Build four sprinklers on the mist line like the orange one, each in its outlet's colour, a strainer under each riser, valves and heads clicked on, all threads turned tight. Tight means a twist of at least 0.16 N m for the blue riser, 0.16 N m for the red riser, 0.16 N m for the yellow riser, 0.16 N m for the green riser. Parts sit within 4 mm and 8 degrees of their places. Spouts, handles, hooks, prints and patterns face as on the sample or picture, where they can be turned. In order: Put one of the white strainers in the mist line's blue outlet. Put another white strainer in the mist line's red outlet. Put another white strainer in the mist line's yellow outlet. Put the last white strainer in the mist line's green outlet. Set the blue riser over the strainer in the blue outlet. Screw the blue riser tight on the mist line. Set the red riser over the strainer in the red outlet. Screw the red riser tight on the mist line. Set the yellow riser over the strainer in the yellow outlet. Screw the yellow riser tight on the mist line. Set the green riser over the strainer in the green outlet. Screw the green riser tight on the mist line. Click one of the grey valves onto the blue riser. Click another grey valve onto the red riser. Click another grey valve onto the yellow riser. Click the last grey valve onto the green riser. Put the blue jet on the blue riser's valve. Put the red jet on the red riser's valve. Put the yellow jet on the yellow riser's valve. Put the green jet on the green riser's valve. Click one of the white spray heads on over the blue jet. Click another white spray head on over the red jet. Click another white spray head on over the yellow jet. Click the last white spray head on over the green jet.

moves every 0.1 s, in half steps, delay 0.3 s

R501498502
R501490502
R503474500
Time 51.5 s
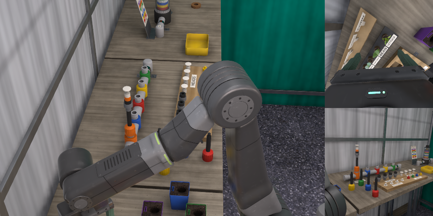C538 R450734423500600500585500553110e530628426

R503454500
R503438500
R500440500
R501458502
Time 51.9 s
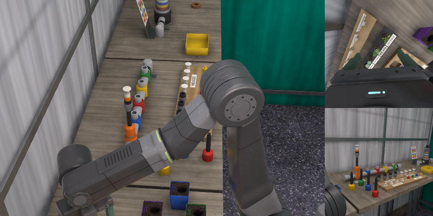C538 R451731423500600500585500553110e531627426

R501476502
hold
hold
hold
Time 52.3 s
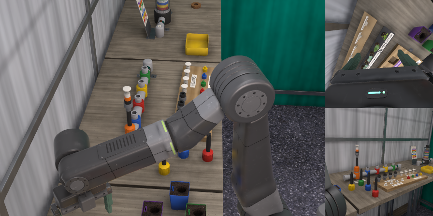C538 R450720423500600500585500553110e536626427

hold
hold
R504498502
hold
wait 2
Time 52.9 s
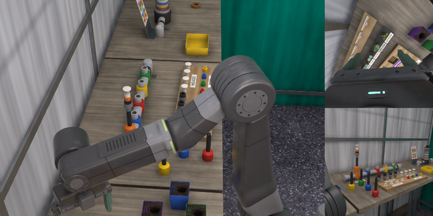C538 R450719423500600500585500553110e536626427

hold
B501496502
B503490504
B506483507
B508477509
B511471512
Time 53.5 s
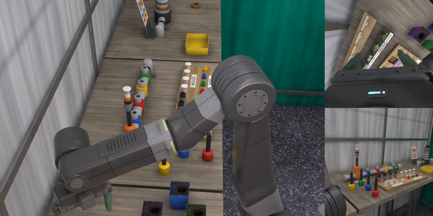C538 R451719422500600500585500553110e537626427

B513465514
B514460517
B516455519
B518450521
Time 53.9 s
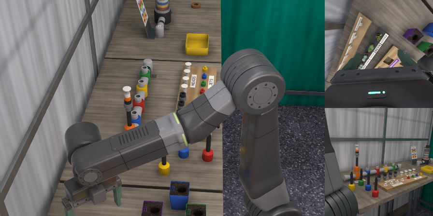C538 R457719427500600500583500555110e543626434

B520445522
B521442524
B523439526
B524436527
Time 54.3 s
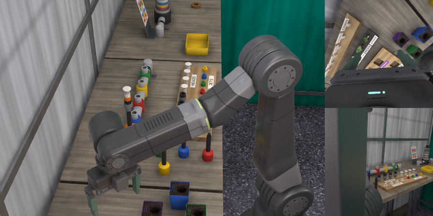C538 R469719437500600500580500560110e555626449

B524434527
B525433528
B525432528
B525432528
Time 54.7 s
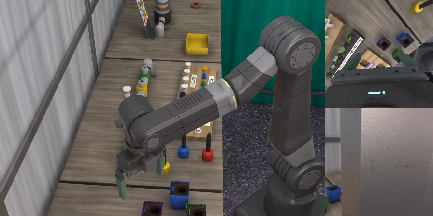C538 R485719452500600500575500566110e569626470

B525432528
B525433528
B524435527
B523437526
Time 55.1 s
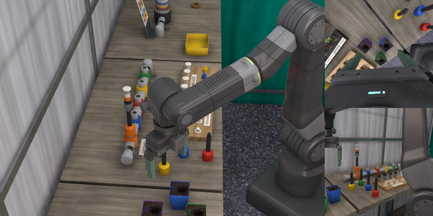C538 R502719470500600500569500572110e584626495

B522440525
B521443524
B520447522
B518452520
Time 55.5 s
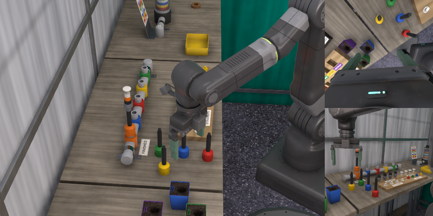C538 R516719488500600500563500578110e596626520

B516457518
B513462516
B511468514
B509474511
